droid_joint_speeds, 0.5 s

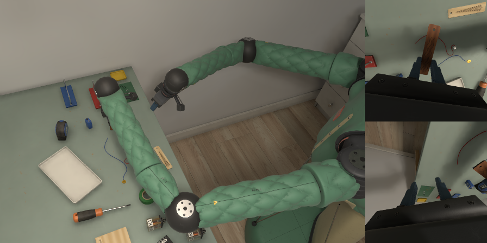R joints 75 10 -71 92 -129 102 82, 828 154 915, 39 -5 -92, 19 98 2, 47. L joints 79 42 -72 78 -94 102 -110, 908 324 910, -11 -7 -99, -58 82 1, 24. Torso joints 570. Camera 390 992 1988, 22 -59 -78, -89 -44 8

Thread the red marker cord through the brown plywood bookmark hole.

[-0.01, -0.43, -0.10, -0.61, -0.12, -0.07, 0.19, 0.57, -0.01, 0.16, 0.07, -0.03, 0.02, -0.05, 0.62, 0.84, 0.000]
